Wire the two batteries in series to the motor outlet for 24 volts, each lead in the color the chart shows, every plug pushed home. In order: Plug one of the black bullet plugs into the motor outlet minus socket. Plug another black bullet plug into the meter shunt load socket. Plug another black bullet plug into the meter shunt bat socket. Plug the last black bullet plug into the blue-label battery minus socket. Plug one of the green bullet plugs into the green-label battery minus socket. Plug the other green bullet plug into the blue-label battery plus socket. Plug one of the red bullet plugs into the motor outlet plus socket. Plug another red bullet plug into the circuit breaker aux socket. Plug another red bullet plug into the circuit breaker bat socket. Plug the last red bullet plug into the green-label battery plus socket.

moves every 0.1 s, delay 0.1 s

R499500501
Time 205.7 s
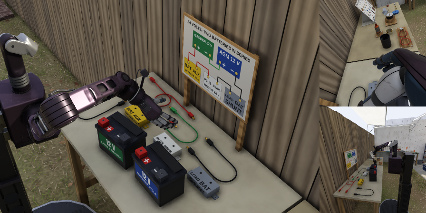C540 R509723513568557546536528411080t513490603i518589604m503590605r489590602l476588586e431677463

B499496504
B498486516
B496473532
B495461546
B494452555
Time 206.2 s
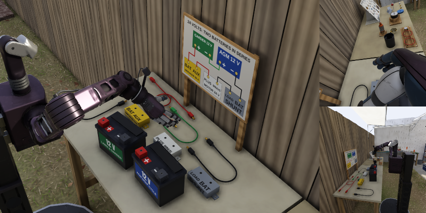C540 R512723515565557550542528414080t513490603i518589604m503590605r489590602l476588586e436677460

R501500499 B494447561
B494447562
B495451558
B495459548
B496470535
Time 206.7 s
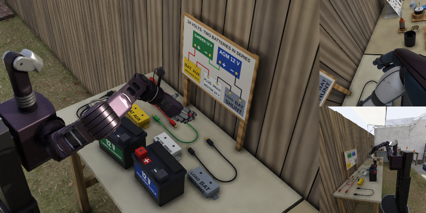C540 R524723521553557563559529424080t513490603i518589604m503590605r489590602l476588586e460677453

B497483520
B498491510
B494488514
B489476528
B483463543
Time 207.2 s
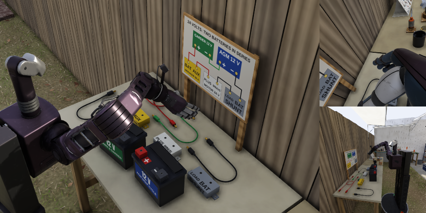C540 R526723526548557566565528429080t513490603i518589604m503590605r489590602l476588586e470677451

B479453553
B477447559
B478447559
B480451555
B483459548
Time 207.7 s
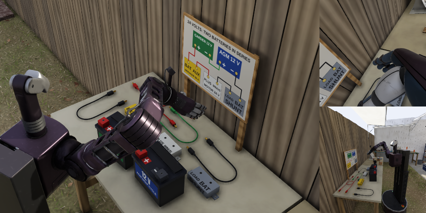C540 R531723527534557575577529443080t513490603i518589604m503590605r489590602l476588586e488677444

B487470535
B492483520
B495492510
B490490516
B481479533
